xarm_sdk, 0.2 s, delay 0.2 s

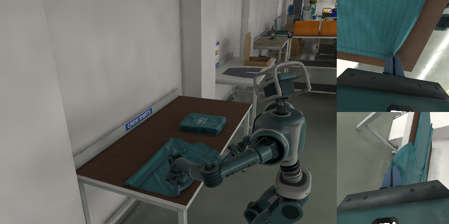R 357 -146 802, 60 54 -59, 44 39 81, 3. L 496 312 825, 0 1 -100, -100 0 0, 4. Base. Camera -93 1490 1829, 43 -82 -37, -89 -45 -5
right.set_servo_cartesian([357.0, -146.0, 802.2, 126.3, -0.2, 131.8])
right.set_gripper_position(21)
left.set_servo_cartesian([496.5, 312.2, 824.9, -179.9, 0.5, -90.3])
left.set_gripper_position(29)
base.move(0.0, 0.0, 0.0)

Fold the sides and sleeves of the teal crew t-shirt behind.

right.set_servo_cartesian([355.3, -146.3, 815.1, 136.7, -0.4, 130.7])
right.set_gripper_position(19)
left.set_servo_cartesian([498.1, 312.7, 827.7, -179.9, 0.4, -90.2])
left.set_gripper_position(23)
